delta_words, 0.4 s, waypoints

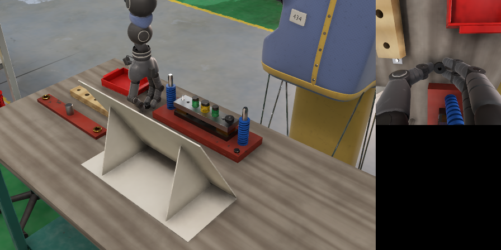R -152 780 1232, 0 100 1, 67 -1 74, 18, tips 0 -21 176, 15 19 178, -15 19 178. Camera 1651, -1 58 82, 100 1 0

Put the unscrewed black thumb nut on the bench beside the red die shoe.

R right 1 down 3 near 1 tipaway 0 open 4t500497500i500503500m500502500
